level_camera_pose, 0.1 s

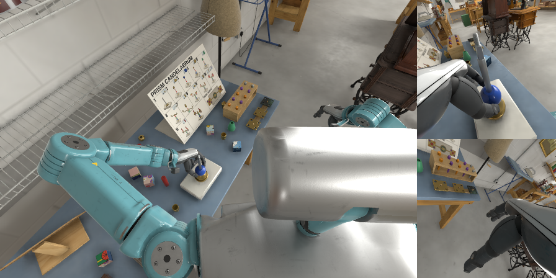R 433 674 506, 0 100 0, -9 0 100, 96, tips 15 -12 123, 21 106 124, 4 106 125. L -57 786 380, 41 87 -28, -56 0 -83, 25, tips 14 -19 124, 14 -73 125, 7 -45 62. Base. Camera 875, -2 83 56, 100 3 0
R608669376500600500491500600096t500500500i500500500m500500500 L486696345541587472444500417025t500500500i500500500m500500500 B500500500

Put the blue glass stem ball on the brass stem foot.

L485697345542587472444500417010t501490498i502510498
